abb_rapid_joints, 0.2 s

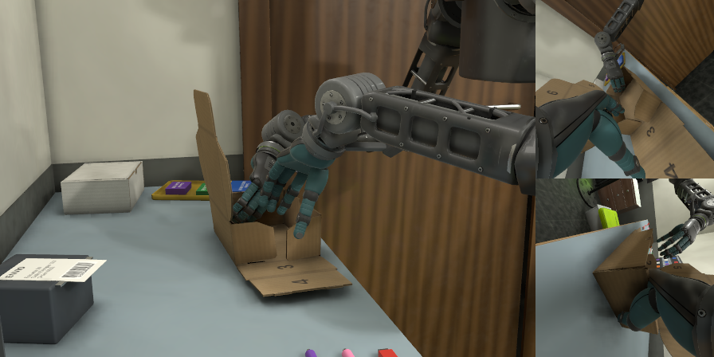R joints 10 29 -33 105 60 -52 -94, 496 -63 21, 64 19 -75, -29 96 -1, 3, tips 13 37 124, 21 55 123, 4 56 123, -12 56 121. L joints -10 53 -14 136 52 -55 -37, 393 187 97, 36 6 -93, -29 95 -5, 96, tips 15 13 123, 21 -104 125, 4 -106 125, -12 -107 121. Torso joints 419. Base. Camera 366 1053 349, 6 -97 -21, -100 -6 -2
T_ROB_R: MoveAbsJ [10.3,29.0,-32.9,105.2,59.9,-51.7,-94.2], vmax, fine, tool0;
T_ROB_R: g_MoveTo 3.5;
T_ROB_R: Set_thumb [13.4,36.9,123.5];
T_ROB_R: Set_index [21.3,55.0,123.3];
T_ROB_R: Set_middle [3.9,55.8,123.3];
T_ROB_R: Set_ring [-12.2,55.8,121.2];
T_ROB_L: MoveAbsJ [-10.3,53.3,-14.0,135.7,51.9,-55.3,-37.4], vmax, fine, tool0;
T_ROB_L: g_MoveTo 96.0;
T_ROB_L: Set_thumb [15.1,12.5,122.9];
T_ROB_L: Set_index [21.0,-104.0,124.8];
T_ROB_L: Set_middle [4.1,-106.2,125.3];
T_ROB_L: Set_ring [-12.3,-106.8,121.4];
Set_torso [419.0];
Set_base [0.0,0.0,0.0];

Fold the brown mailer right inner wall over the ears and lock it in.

T_ROB_R: MoveAbsJ [8.4,29.0,-33.3,103.6,61.8,-47.8,-99.7], vmax, fine, tool0;
T_ROB_R: g_MoveTo 0.0;
T_ROB_R: Set_thumb [20.2,72.1,105.4];
T_ROB_R: Set_index [19.5,41.3,116.9];
T_ROB_R: Set_middle [4.3,50.2,120.8];
T_ROB_R: Set_ring [-11.7,51.0,119.2];
T_ROB_L: MoveAbsJ [-17.9,59.9,-5.5,135.0,64.5,-50.5,-41.9], vmax, fine, tool0;
T_ROB_L: Set_thumb [15.2,11.9,122.8];
T_ROB_L: Set_index [21.1,-106.0,124.7];
T_ROB_L: Set_middle [3.7,-105.8,125.4];
T_ROB_L: Set_ring [-12.3,-106.9,121.3];
Set_torso [417.7];
Set_base [0.0,0.1,0.0];
